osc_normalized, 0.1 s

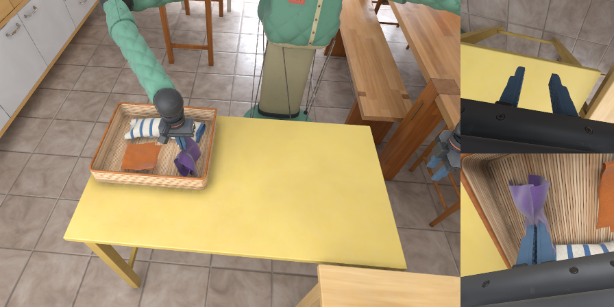R 758 -417 111, -1 9 -100, 2 -100 -9, 3. L 837 378 203, 0 0 -100, 100 0 0, 37. Base. Camera 1398 -184 943, -60 -6 -80, -11 99 1

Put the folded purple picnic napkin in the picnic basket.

[0.003, -0.087, -0.070, 0.048, 0.001, 0.003, 1.00, 0.000, 0.000, 0.000, 0.000, 0.000, 0.000, 0.34, 0.000, 0.000, 0.000]
